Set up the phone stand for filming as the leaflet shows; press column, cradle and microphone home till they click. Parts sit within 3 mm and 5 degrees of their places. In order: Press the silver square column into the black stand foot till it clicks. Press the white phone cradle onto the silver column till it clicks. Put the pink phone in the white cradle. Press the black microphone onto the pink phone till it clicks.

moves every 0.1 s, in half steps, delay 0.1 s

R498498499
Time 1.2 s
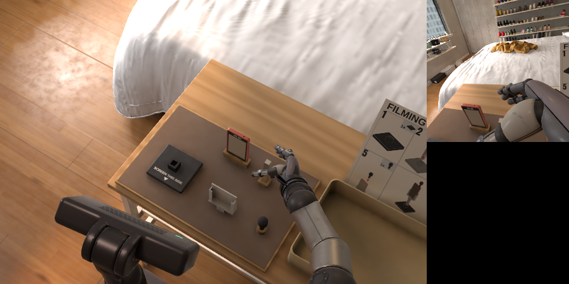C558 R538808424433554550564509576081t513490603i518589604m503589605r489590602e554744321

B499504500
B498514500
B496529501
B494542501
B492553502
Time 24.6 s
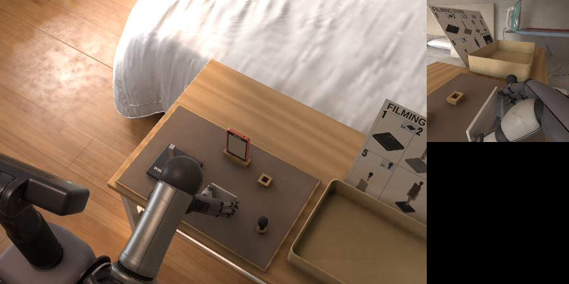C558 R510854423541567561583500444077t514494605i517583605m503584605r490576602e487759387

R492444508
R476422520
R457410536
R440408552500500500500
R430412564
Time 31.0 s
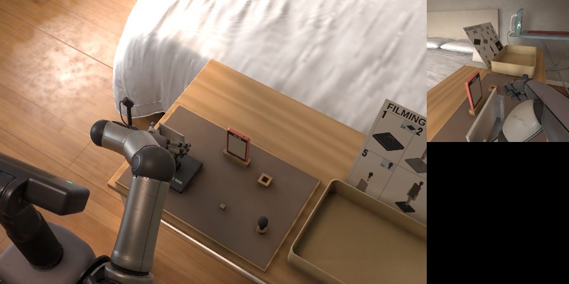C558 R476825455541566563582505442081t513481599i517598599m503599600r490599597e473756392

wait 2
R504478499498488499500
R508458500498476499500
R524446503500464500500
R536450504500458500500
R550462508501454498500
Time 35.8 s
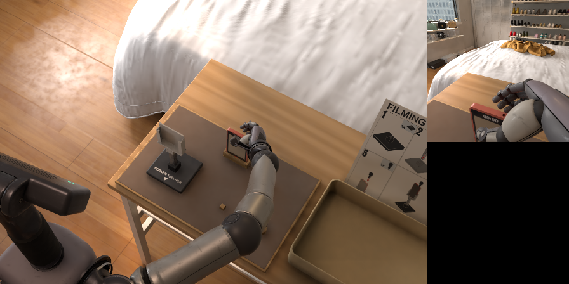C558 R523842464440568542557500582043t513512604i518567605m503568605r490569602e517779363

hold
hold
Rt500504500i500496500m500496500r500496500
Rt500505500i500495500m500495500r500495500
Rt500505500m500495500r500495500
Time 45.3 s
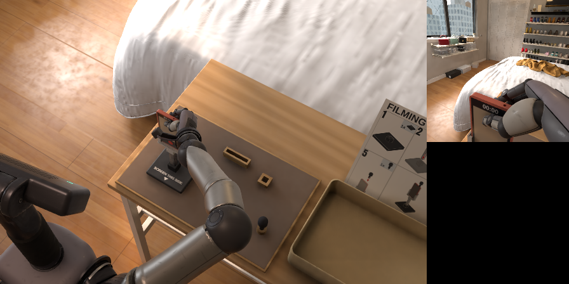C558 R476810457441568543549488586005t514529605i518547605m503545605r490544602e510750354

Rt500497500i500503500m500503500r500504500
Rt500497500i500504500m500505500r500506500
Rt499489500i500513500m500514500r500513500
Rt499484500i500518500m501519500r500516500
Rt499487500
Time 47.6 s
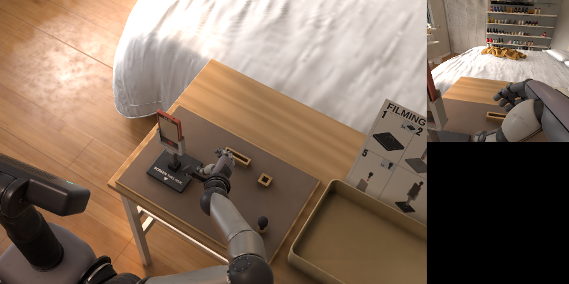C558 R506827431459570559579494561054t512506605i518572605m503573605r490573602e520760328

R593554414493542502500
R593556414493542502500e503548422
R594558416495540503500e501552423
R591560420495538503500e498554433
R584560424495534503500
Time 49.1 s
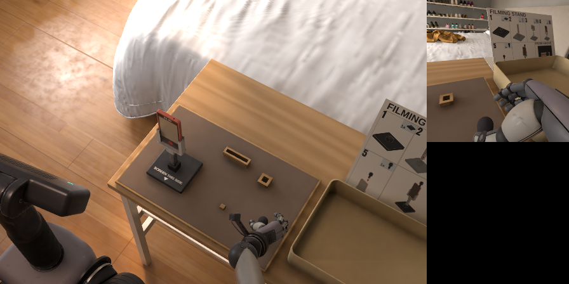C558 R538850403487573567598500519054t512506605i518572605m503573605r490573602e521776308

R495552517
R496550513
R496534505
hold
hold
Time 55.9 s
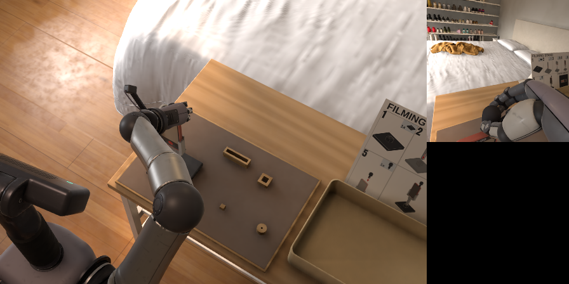C558 R480791454488576564598500519020t512522604i517554605m503555605r489549602e488730357

R498516499
R499498502
R499498502
hold
hold
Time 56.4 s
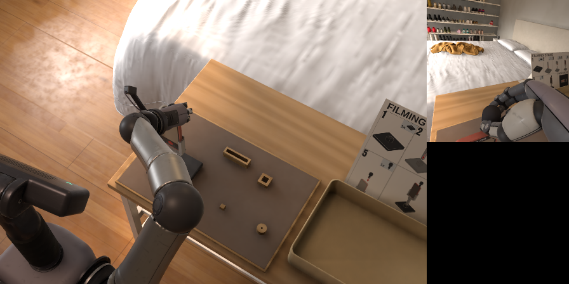C558 R480791454488576564598500519020t512522604i517554605m503555605r489549602e488730357

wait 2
Rt500513496i500491497m500495498
Rt500504499i500497499m500498499
Rt500499500i500501500m500501500r500501500
Rt500498500i500503500m500503500r500503500
Rt500497500i500504500m500504500r500504500
Rt500496500i500505500m500505500r500506500
Rt500489500i500513500m500512500r500518500
Rt500488500i500514500m501513500
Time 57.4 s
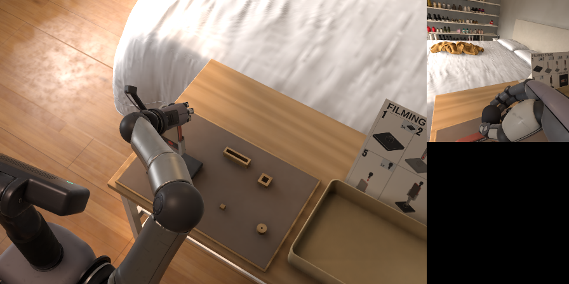C558 R480792454488576564598500519030t512517604i517560605m503561605r489554602e488730357

hold
Rr500508500
hold
hold
R499496498
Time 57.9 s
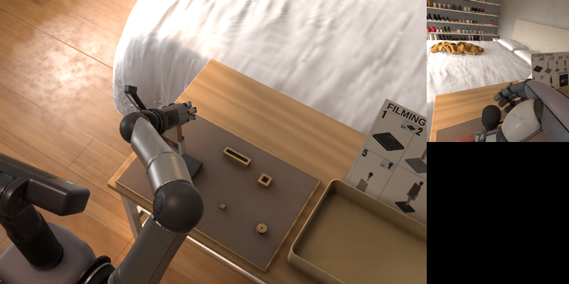C558 R480792454488576564598500519053t512506604i517572605m504572605r489572602e488730357

R501486488
R504472472
R508456448
R512446429
R515444411e549506406
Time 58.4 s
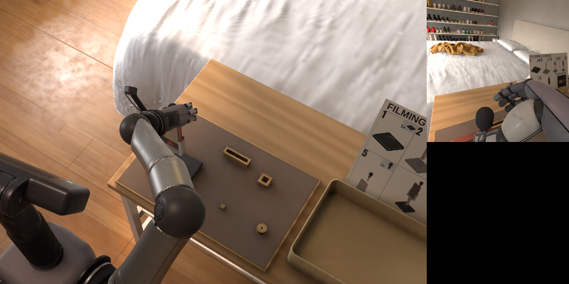C558 R481787448488576564598500519054t512506604i517572605m504572605r489573602e490728349

R517450403e571528403
R517462411e576542415
R514474427e560542434
R509484455e538530459
hold
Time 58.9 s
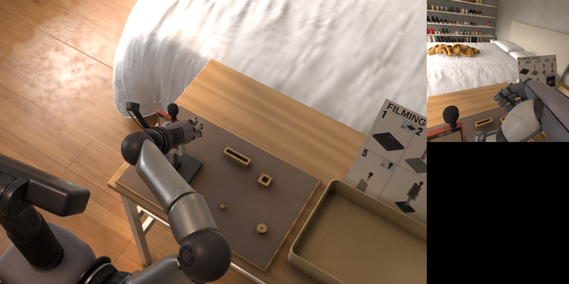C558 R484778431488576564598500519054t512506604i517572605m504572605r489573602e502734332

hold
hold
R498500501
hold
hold
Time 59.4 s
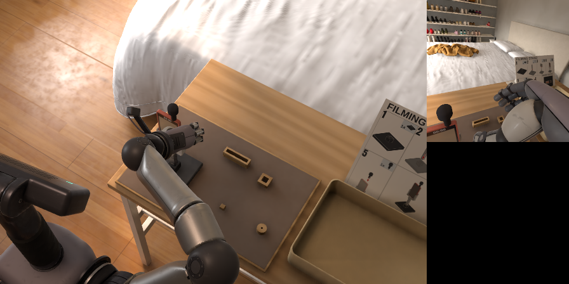C558 R485778429488576564598500519054t512506604i517572605m504572605r489573602e503735332

hold
hold
hold
hold
hold
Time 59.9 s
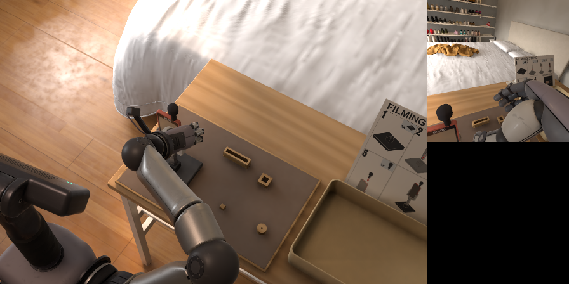C558 R485778429488576564598500519054t512506604i517572605m504572605r489573602e503735332

done
